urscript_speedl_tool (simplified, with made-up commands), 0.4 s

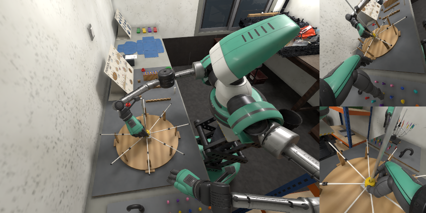R -96 727 486, 37 91 19, 45 0 -89, 14, tips 15 26 124, 15 66 126, 6 44 72, -10 40 64, -21 39 58. L 91 650 181, 0 100 -1, 68 -1 -73, 96, tips 15 12 123, 21 -106 124, 4 -106 125, -12 -107 122, -28 -104 102. Base. Camera 826, -1 73 69, 100 2 0

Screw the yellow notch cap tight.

right: speedl(in_tool([0.000, -0.002, 0.002, -0.27, 0.00, 0.58]), a=5)
right: rq_move(254)
right: set_thumb([0.000, 0.005, -0.002])
right: set_index([0.000, -0.005, -0.001])
right: set_middle([0.000, 0.000, -0.009])
right: set_ring([0.000, 0.000, -0.008])
right: set_little([0.002, 0.003, -0.004])
left: speedl(in_tool([0.000, 0.000, 0.000, 0.00, 0.00, 0.00]), a=5)
left: rq_move(0)
left: set_thumb([0.000, 0.000, 0.000])
left: set_index([0.000, 0.000, 0.000])
left: set_middle([0.000, 0.000, 0.000])
left: set_ring([0.000, 0.000, 0.000])
left: set_little([0.000, 0.000, 0.000])
set_base([0.000, 0.000, 0.000])
